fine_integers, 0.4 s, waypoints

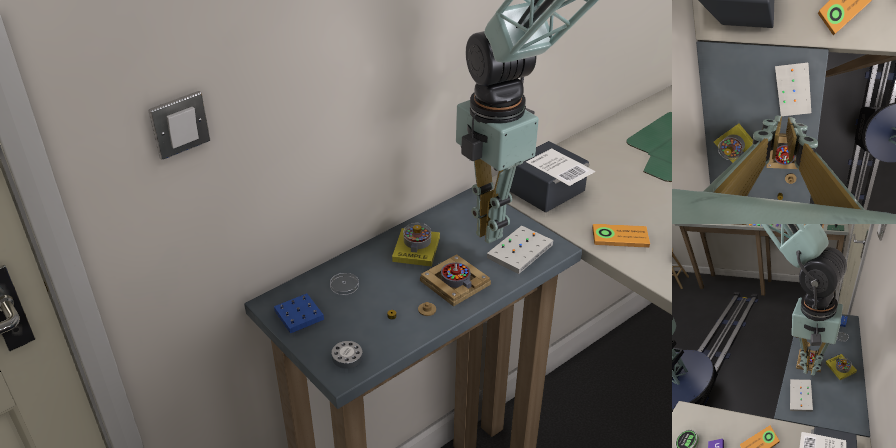R 897 -232 81, -1 1 -100, -100 8 1, 12. Camera 70 636 990, 67 -43 -60, -58 -81 -7
89652,-23235,8111,-21242,23116,166,1204

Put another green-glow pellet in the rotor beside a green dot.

89926,-25988,4874,-20397,23920,-8,1200
